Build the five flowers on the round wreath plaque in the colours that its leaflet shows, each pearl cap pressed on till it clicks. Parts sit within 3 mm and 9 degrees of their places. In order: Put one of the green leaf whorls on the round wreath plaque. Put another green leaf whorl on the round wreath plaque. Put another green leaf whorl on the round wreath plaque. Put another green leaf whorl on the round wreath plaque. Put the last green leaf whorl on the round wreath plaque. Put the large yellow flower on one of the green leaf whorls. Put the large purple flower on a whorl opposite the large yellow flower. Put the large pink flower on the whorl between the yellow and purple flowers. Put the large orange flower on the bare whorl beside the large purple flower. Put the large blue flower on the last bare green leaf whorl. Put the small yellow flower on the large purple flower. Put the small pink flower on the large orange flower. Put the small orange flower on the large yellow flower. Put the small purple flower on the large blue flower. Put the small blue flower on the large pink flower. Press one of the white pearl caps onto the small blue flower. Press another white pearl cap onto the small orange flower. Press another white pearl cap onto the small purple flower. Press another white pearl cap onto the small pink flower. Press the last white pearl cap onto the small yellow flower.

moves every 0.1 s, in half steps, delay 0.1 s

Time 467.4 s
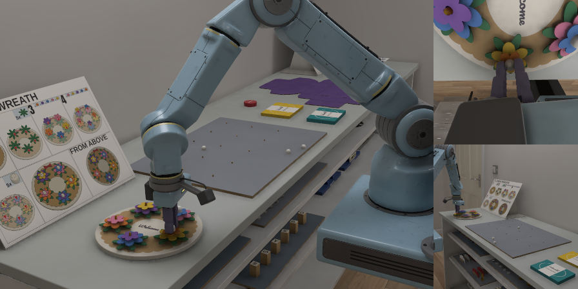C520 R474629495500600501531499595012e526519516

R500502500
R500500500
R500496500
hold
hold
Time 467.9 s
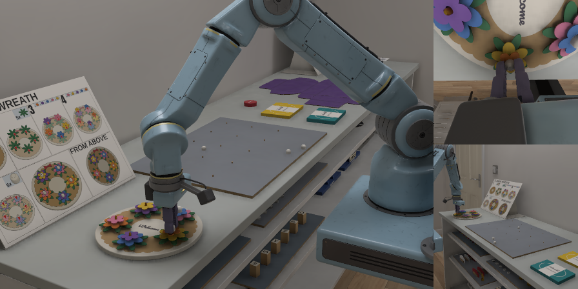C520 R474629495501600501531499595012e526519516

R500496497500500500510
R498496496500500500509e499500504
Re499500504
hold
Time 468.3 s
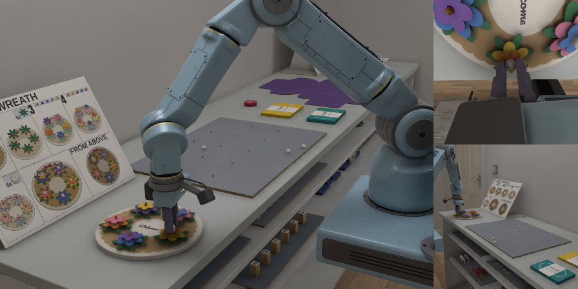C520 R474629495500600501531499595019e526519516

hold
hold
hold
R502486501
R502470510
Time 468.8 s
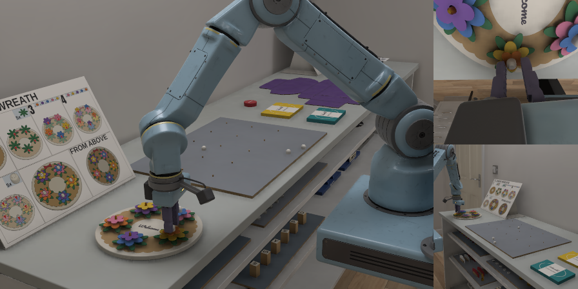C520 R474629495501600501531499595021e526519516

R503466541
R506474575
R509484597
R510492606
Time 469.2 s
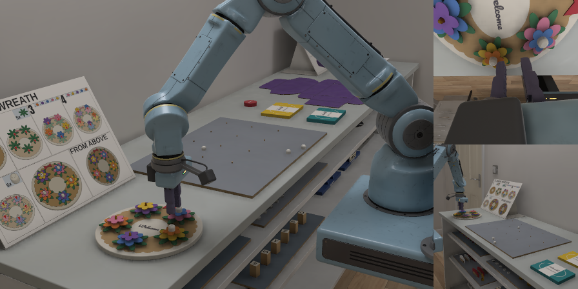C520 R475622506500600501531499595021e529515522

R510500608500502500500
R510502608
R510500608
R510500608
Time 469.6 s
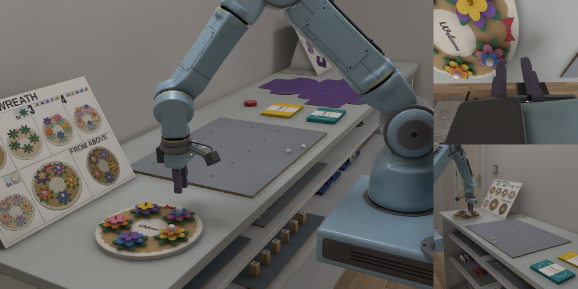C520 R477622529501600501532499595021e533512535

R512500610
R511500607500502500500
R511500607
R510500608
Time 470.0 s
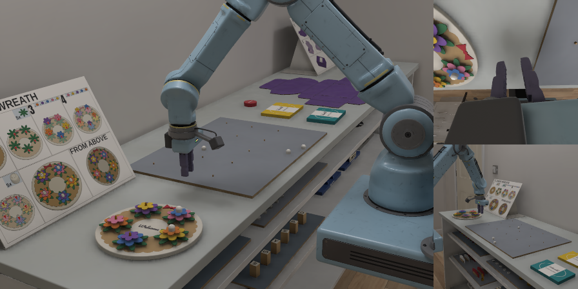C520 R480622553501600501533499594021e536512548

R510500608
R510500608499502502500e518514566
R510500608
R512500610
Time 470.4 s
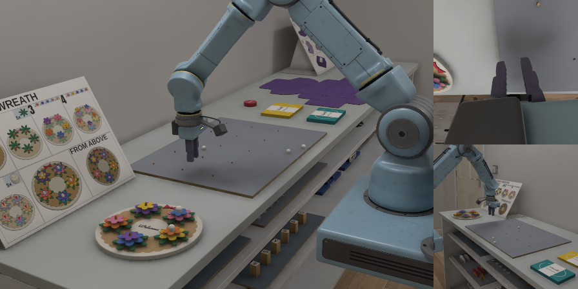C520 R482622576500600500534500594021e539514561

R511500607
R511500607
R510502608500502500500
R510504608
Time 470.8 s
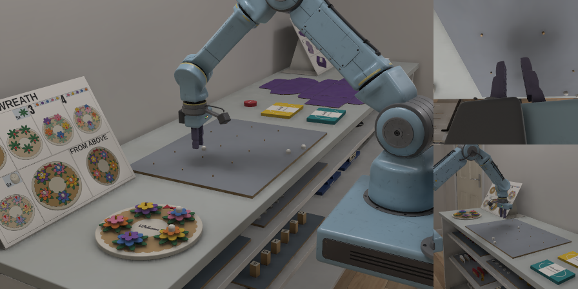C520 R485622600500600500534500594021e543519573

R510508606
R509514600
R507520578
R505522548
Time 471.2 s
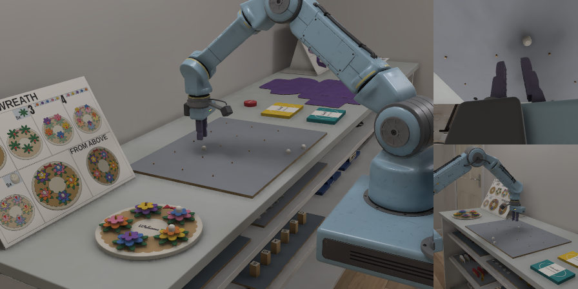C520 R487624622500600500534500594021e544527585

R502514520
R502506507
hold
hold
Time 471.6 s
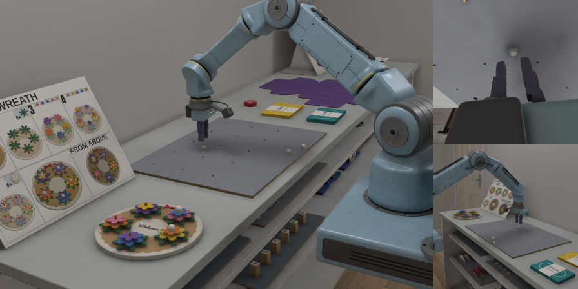C520 R488627626500600500534500594021e544531588

R500516503
R499532504
R499534504
R500526500
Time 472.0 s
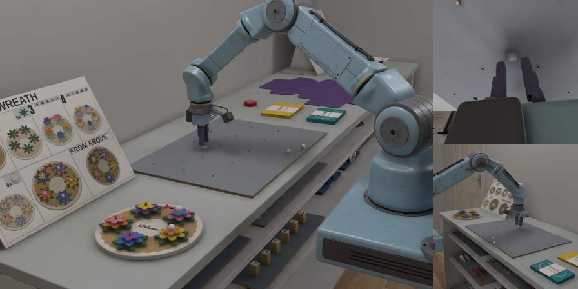C520 R488631627500600500534500594021e543533589

R500520500
R500514500
R500508503
R502502504
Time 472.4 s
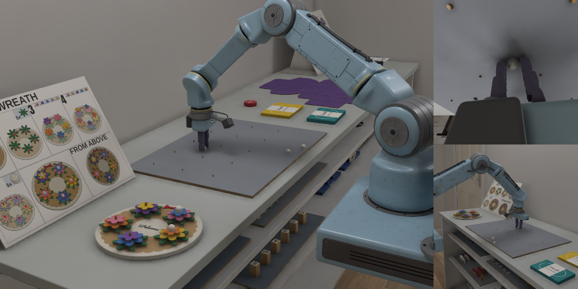C520 R488635627500600500534500594021e542535590

R502500504
hold
R500500500500500500479
hold
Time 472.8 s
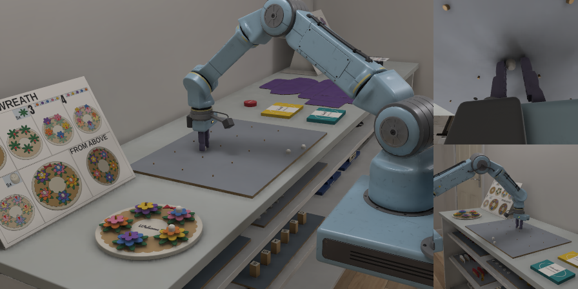C520 R488635627500600500534500594021e542536591

hold
hold
hold
hold
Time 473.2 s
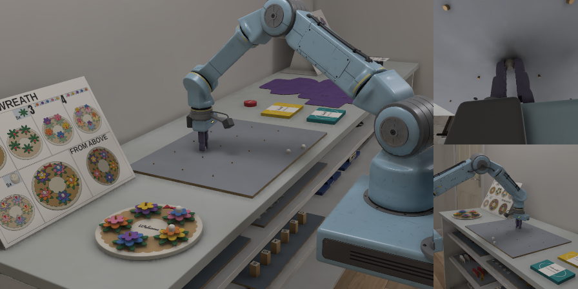C520 R488635627500600500534500594012e542536591

hold
hold
R500484500
R499466494
R495448475
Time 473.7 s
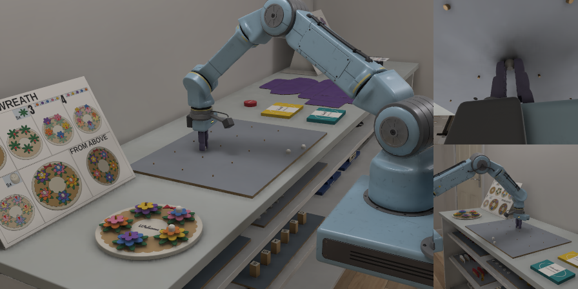C520 R488634627500600500534500594012e543535590

R488440452
R479454424
R476476406
R473492396e487472453
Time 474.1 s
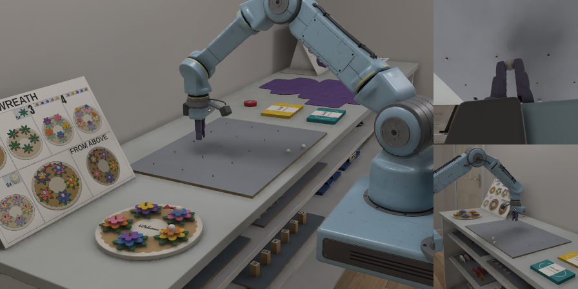C520 R485623618500600500534500594012e543526583

R475498395
R475500395
R473500396
R473500396
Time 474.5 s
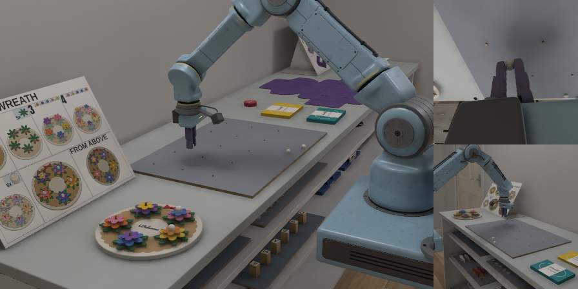C520 R480622595500600500534500594012e540521572

R475502395
R475500395
R473498396
R473500396
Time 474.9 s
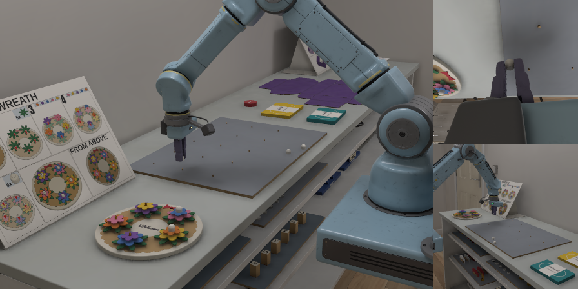C520 R474622572500600500534500594012e535518560

R475500395
R475500395
R473500396
R473502396
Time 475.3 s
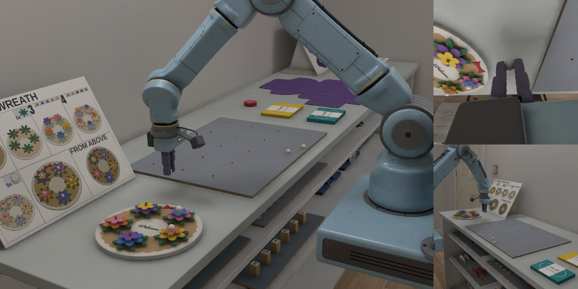C520 R468622549500600500534500594012e530518548

R475500395
R475500395
R475500395e479516450
R473500396
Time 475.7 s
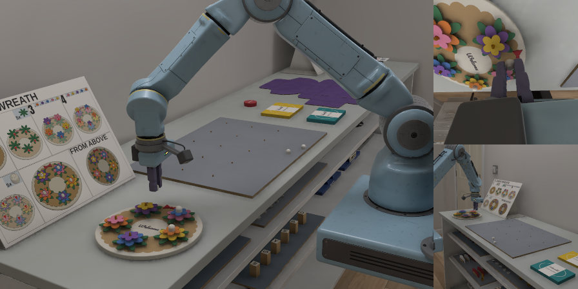C520 R462622527500600500534500594012e525520535

R473500396
R475500395
R476502403
R480500422
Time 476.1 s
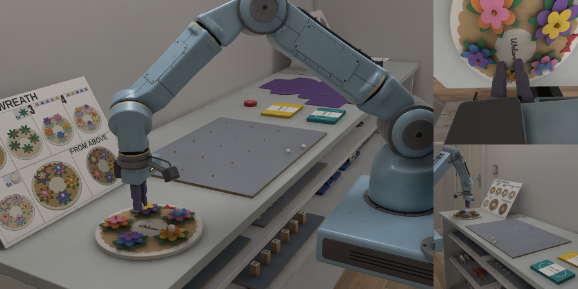C520 R457622504500600500534500594012e521525522

R487500446
R493500474
hold
R500500500
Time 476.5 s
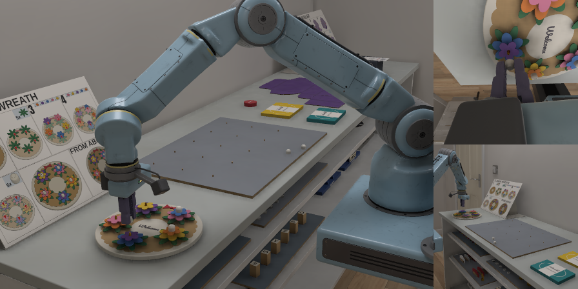C520 R453622491500600500534500594012e519528515

hold
R501502498
R501514498
R501524498
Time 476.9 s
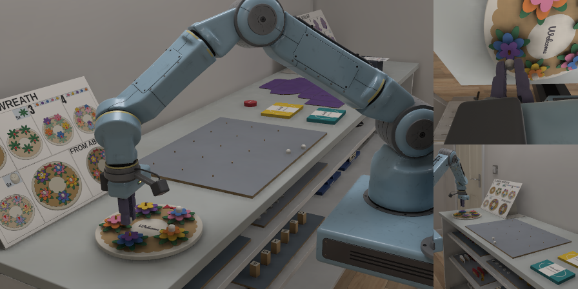C520 R453622491500600500534500594012e519528515

R500526500
R500520500
R500516500
R500514500
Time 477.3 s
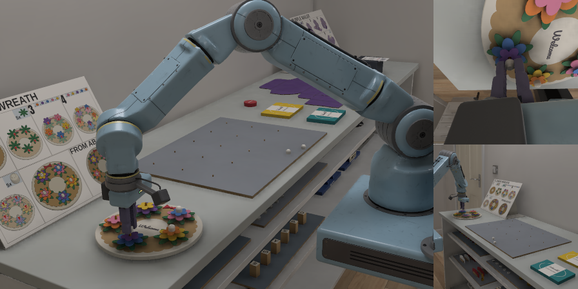C520 R453627491500600500534500594012e517531515

hold
hold
hold
R500504500
R500510500
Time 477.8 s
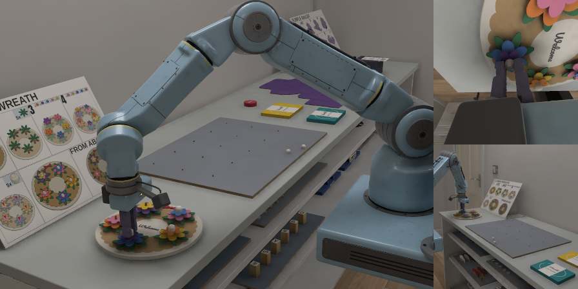C520 R453629491500600500534500594012e517532514

R500512500
R500514500
R500514500
hold
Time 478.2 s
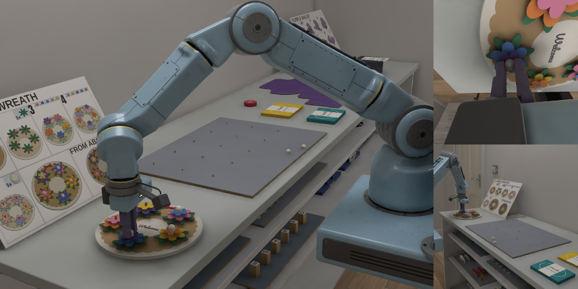C520 R453629491499600500534500594012e516532514

R500508500
R500502500
R500500500
R500496500
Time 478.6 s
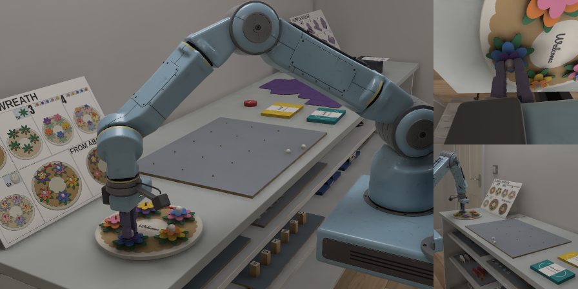C520 R453629491500600500534500594012e516532514

hold
hold
R500496497500500500510
R499496494500500500509
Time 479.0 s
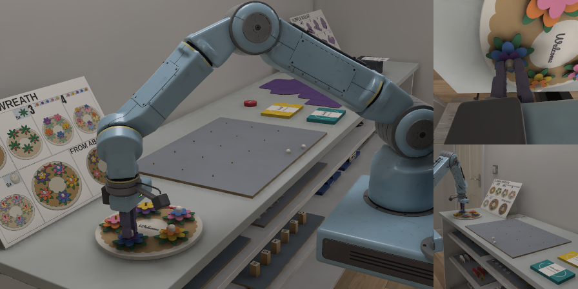C520 R453629491500600500534500594012e516532514

hold
hold
R498496496
hold
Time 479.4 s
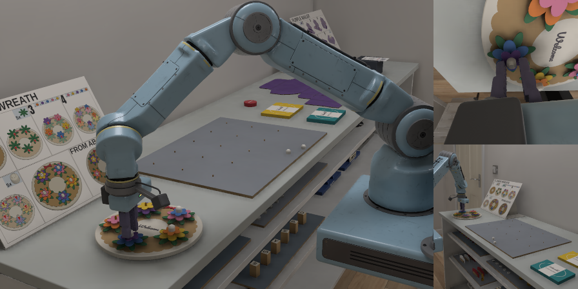C520 R453629490500600500534500594021e516532514

hold
hold
R503486503
R508470509
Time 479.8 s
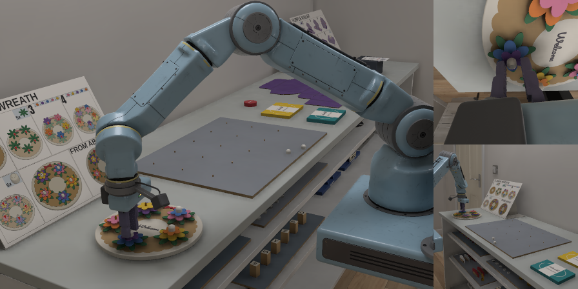C520 R453629491500600500534500594021e516532514

R526466534
R545474562500502500500
R558484578500504500500
R564492583500504500500
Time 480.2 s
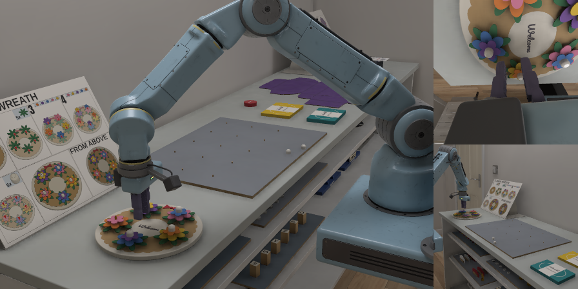C520 R460622500500600500535500594021e521524519

R566498587500504500500
R566500590500506500500
R566500587500506500500
R566500587501506498500
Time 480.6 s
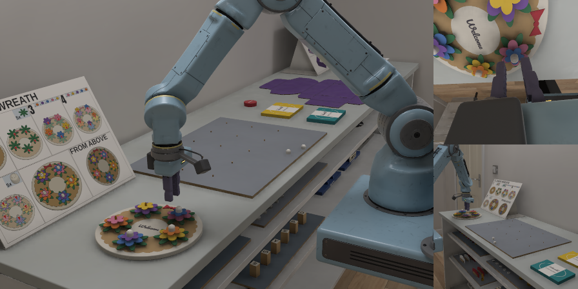C520 R475622518499600500539500592021e530514529

R566500587500506497500
R566500587498506499500
R565500588500506500500e541478551
R566500587501508498500e541480548
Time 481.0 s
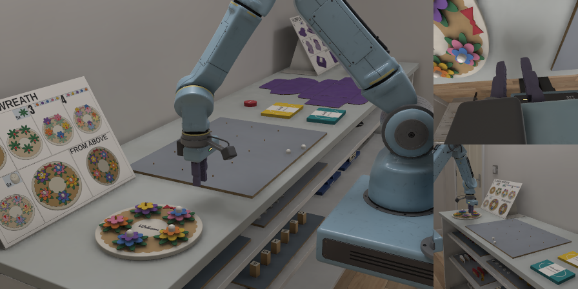C520 R489622537500600499543501590021e539508539

R566500587501508498500
R566500587500508500500
R566500587500508500500
R563500587500506500500
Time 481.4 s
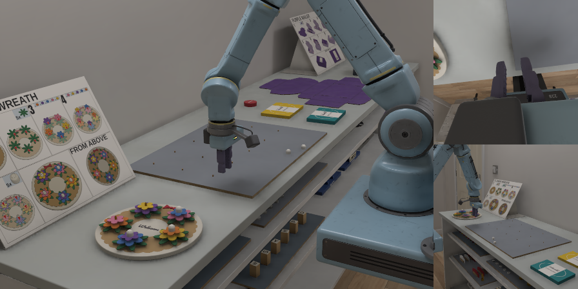C520 R504622556500600500548500587021e548504549

R566500587500506500500
R568500588501508498500
R564500586501508498500
R563500587500506500500
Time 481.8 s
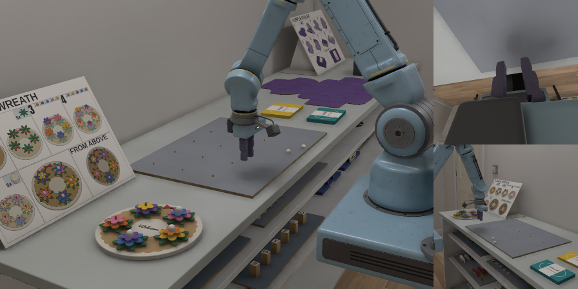C520 R518622575500600500553500585021e557501559

R566500590500506500500
R566500587500506500500
R566502587500506500500
R566504587500506500500
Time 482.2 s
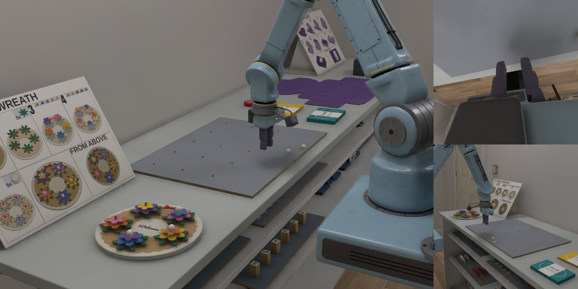C520 R532622594500600499557501582021e566501569

R564508586501506498500
R561512580503506500500
R548520562
R530522540500502500500
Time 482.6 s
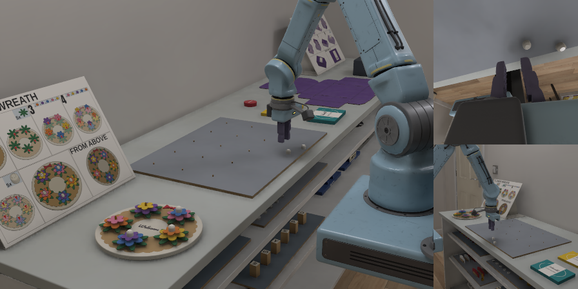C520 R546624612500600500560500580021e575504578

R512516517
hold
hold
hold
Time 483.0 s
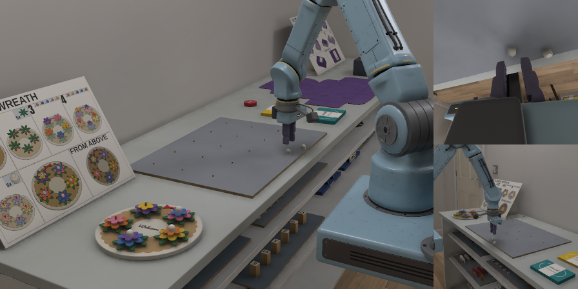C520 R549627615500600500560500580021e576506583

R500516500
R502530501
R499534502
R500526500
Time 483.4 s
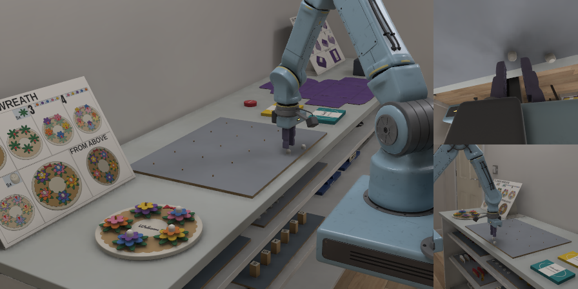C520 R549631615500600500560500580021e575508585

R500520500
R500514500
R500508503
R502502504
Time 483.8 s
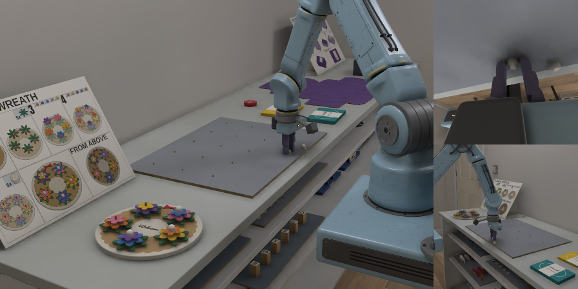C520 R549635615500600500560500580021e573511587

hold
hold
R500500500500500500479
hold
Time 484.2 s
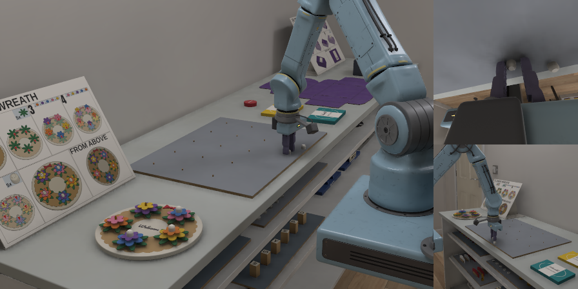C520 R549635616500600500560500580021e573511588

hold
hold
hold
hold
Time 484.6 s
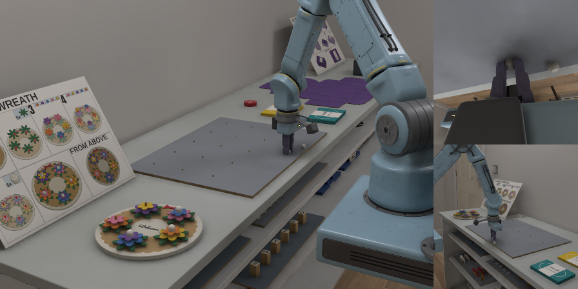C520 R549635616500600500560500580012e573511588

hold
hold
R500484500
R498466496
R484448482
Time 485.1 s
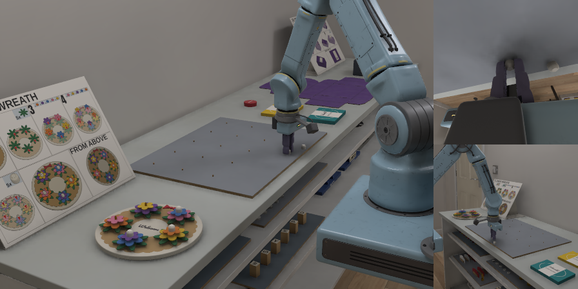C520 R549634616500600500560500580012e574510587

R465440467500498500500e509464454
R446454446500496500500
R434476432500496500500
R425492424500496500500
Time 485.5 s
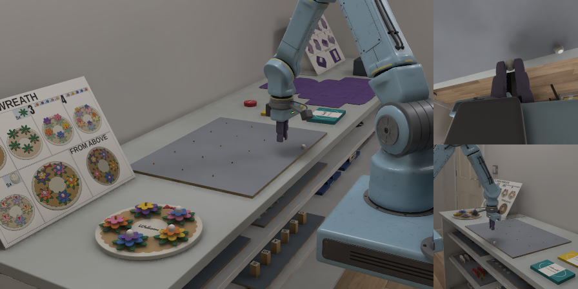C520 R542623609500600500560500580012e574504578

R424498423500496500500
R424500423500494500500
R424500426500494500500
R425500424500494500500
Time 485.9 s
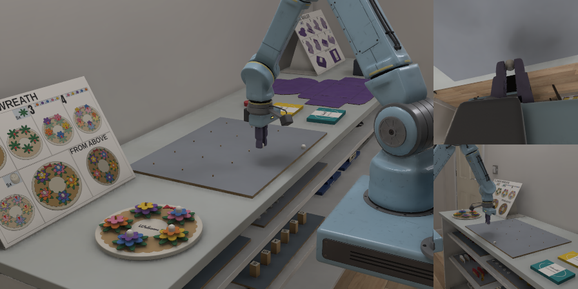C520 R526622592500600501557499582012e564502569

R425502424498494499500
R425502424498494499500
R424500426499494502500
R425500424499494502500
